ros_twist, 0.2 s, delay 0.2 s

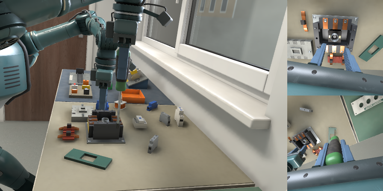R 437 -261 271, 0 1 -100, -14 -99 -1, 29. L 404 -42 112, 0 0 -100, -10 -100 0, 45. Base. Camera 377 -850 402, 19 94 -29, 98 -16 12

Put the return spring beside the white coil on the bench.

right_twist: {linear: {x: 0.000, y: 0.000, z: 0.000}, angular: {x: 0.00, y: 0.00, z: 0.00}}
right_gripper: {position: 0.000}
left_twist: {linear: {x: 0.004, y: 0.002, z: -0.098}, angular: {x: -0.01, y: 0.01, z: 0.05}}
left_gripper: {position: 0.045}
cmd_vel: {linear: {x: 0.000, y: 0.000}, angular: {z: 0.00}}
